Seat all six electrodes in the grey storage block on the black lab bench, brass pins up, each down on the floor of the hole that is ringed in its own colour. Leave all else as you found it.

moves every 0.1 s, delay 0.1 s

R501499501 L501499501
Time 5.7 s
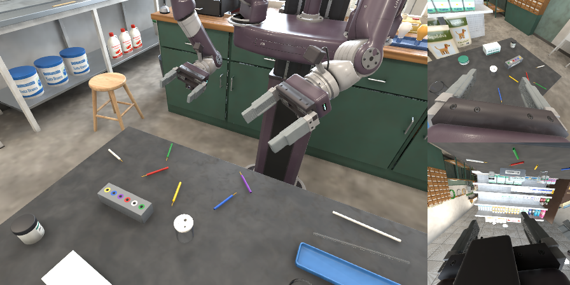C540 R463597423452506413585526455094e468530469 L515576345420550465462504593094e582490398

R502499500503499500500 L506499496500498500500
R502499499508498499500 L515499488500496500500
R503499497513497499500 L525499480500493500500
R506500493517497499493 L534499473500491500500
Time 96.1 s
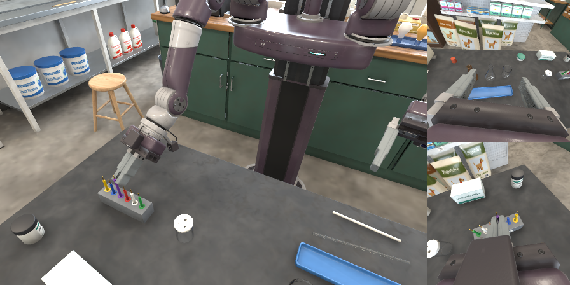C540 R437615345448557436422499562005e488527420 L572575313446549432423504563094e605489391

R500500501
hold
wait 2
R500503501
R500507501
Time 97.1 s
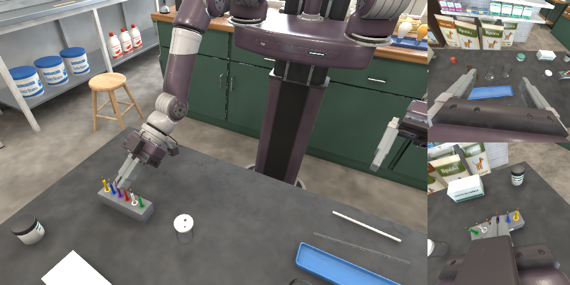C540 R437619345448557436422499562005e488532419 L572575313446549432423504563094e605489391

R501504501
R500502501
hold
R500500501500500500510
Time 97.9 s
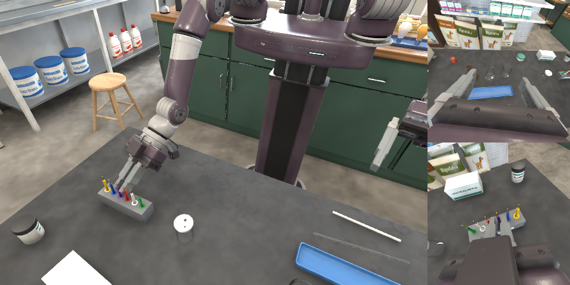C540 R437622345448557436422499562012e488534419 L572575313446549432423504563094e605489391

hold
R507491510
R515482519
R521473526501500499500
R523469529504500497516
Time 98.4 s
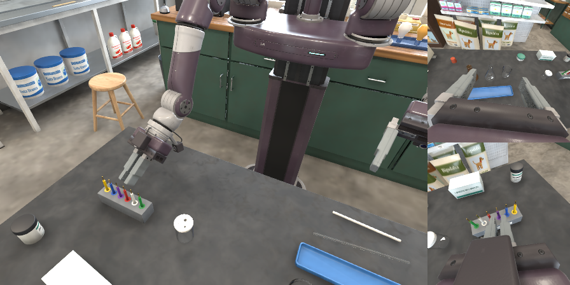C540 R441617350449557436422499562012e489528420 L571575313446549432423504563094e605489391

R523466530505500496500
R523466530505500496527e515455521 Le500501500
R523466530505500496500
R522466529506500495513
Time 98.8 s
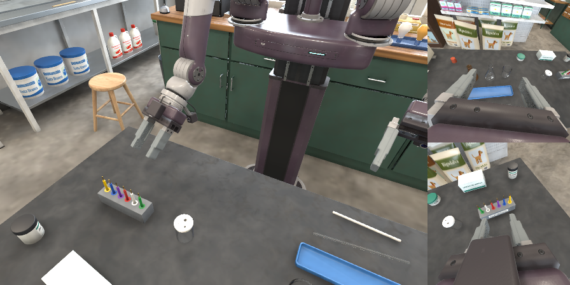C540 R451603363452564440422499562047e494509427 L572575313446549432423504564094e605489391

R518472523506500495500
R512481516506500495500
R506490509
R502496503502500499500
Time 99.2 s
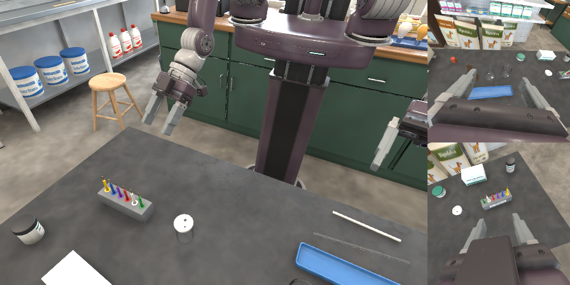C540 R458593371456571445421500562060e499494435 L572575313446549432423504563094e605490391

R500499501
hold
hold
hold
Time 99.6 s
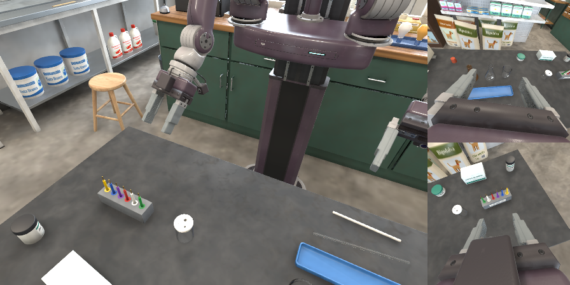C540 R458593371457572446421499562060e500493435 L572575313446549432423504563094e605490391

hold
hold
hold
hold
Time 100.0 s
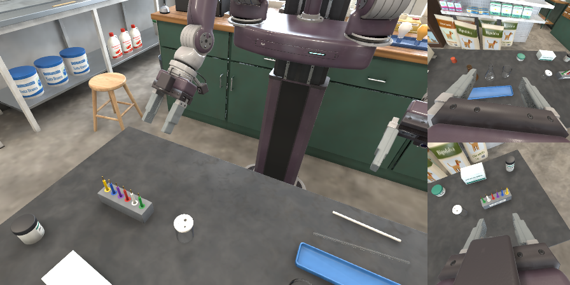C540 R458593371457572446421499562060e500493435 L572575313446549432423504563094e605490391

hold
hold
hold
hold
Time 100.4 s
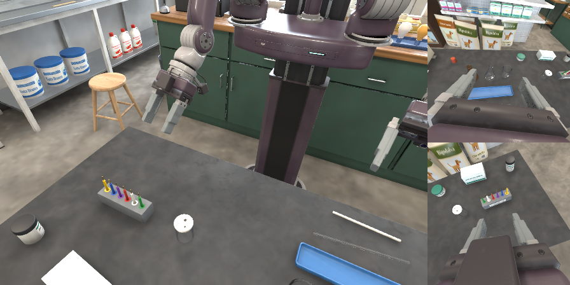C540 R458593371457572446421499562060e500493435 L572575313446549432423504563094e605490391

done
